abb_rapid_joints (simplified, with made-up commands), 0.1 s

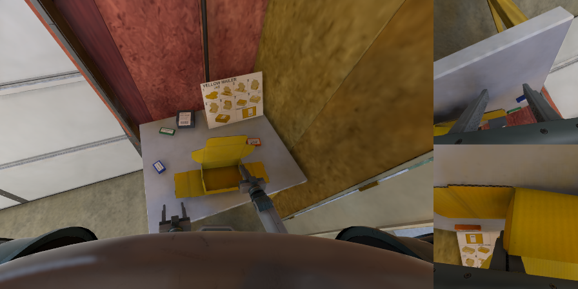R joints -18 8 -15 94 -4 -10 16, 503 -143 54, 88 23 -42, -19 97 14, 2. L joints -5 33 -77 107 -48 -88 92, 296 220 34, 72 30 -62, -19 95 24, 76. Torso joints 942. Base. Head 0 57. Camera 119 1 893, 54 0 -84, 0 -100 0
T_ROB_R: MoveAbsJ [-17.5,7.6,-14.9,93.9,-4.5,-9.8,16.3], v10, fine, tool0;
T_ROB_R: g_MoveTo 1.6;
T_ROB_L: MoveAbsJ [-4.8,33.4,-77.1,107.0,-47.8,-88.0,92.1], v10, fine, tool0;
T_ROB_L: g_MoveTo 76.0;
Set_torso [941.6];
Set_base [0.0,0.0,0.0];
Set_head [-0.1,57.3];

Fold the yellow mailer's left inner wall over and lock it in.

T_ROB_R: MoveAbsJ [-17.5,7.1,-14.6,92.3,-4.5,-7.9,16.4], v80, fine, tool0;
T_ROB_R: g_MoveTo 0.0;
T_ROB_L: MoveAbsJ [-2.3,33.9,-75.6,106.8,-44.6,-86.2,90.5], v150, fine, tool0;
Set_torso [940.8];
Set_base [-0.2,-0.1,0.0];
